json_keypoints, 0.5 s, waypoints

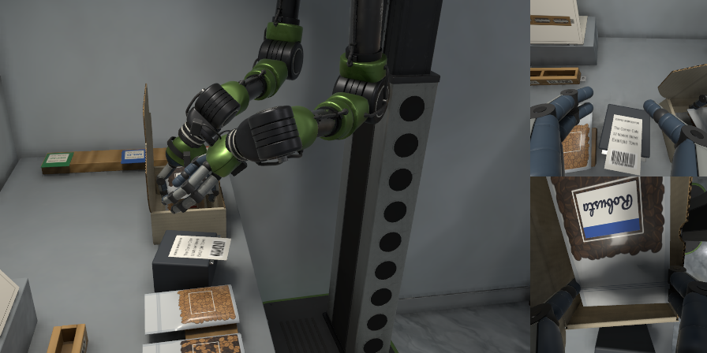R 401 92 886, -1 -9 -100, -100 4 1, 89, tips 0 -54 146, 12 51 146, -12 52 146. L 435 316 1019, 75 -13 -64, -17 -98 0, 65, tips 0 41 145, 12 -41 147, -12 -41 147. Base. Camera 465 1151 1463, -20 -87 -45, -98 21 3
{"right": {"points": [401.9, 102.4, 1005.7, 454.9, 89.2, 885.8, 346.4, 93.9, 886.5], "thumb": [0.0, -54.1, 145.8], "index": [11.5, 51.3, 146.4], "middle": [-11.5, 52.1, 146.0]}, "left": {"points": [344.8, 332.3, 1095.9, 427.9, 274.7, 1018.5, 442.5, 358.2, 1018.6], "thumb": [0.0, 41.3, 145.2], "index": [11.5, -40.6, 146.7], "middle": [-11.5, -40.6, 146.7]}, "base": [0.0, 0.0, 0.000]}

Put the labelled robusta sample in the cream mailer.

{"right": {"points": [403.3, 92.7, 952.3, 449.4, 90.3, 832.1, 355.5, 94.1, 832.6], "thumb": [0.0, -24.8, 143.8], "index": [11.5, 31.6, 146.7], "middle": [-11.5, 30.7, 146.5]}, "left": {"points": [344.9, 332.1, 1095.9, 427.9, 274.3, 1018.5, 442.7, 358.3, 1018.6], "thumb": [0.0, 42.3, 145.8], "index": [11.5, -40.9, 146.8], "middle": [-11.5, -40.9, 146.8]}, "base": [0.2, -0.1, 0.000]}
